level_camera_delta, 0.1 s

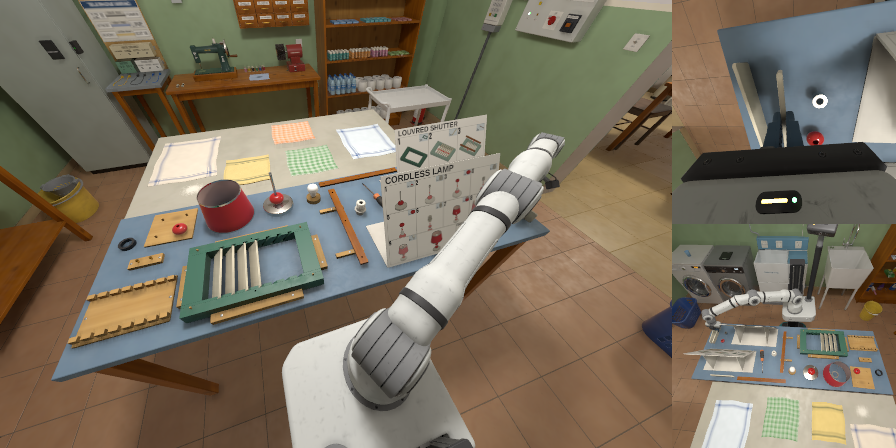R 666 576 634, 15 99 5, -94 15 -29, 6. Base. Camera 656, 0 75 66, 100 0 0

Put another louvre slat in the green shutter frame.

R492431494500500500494
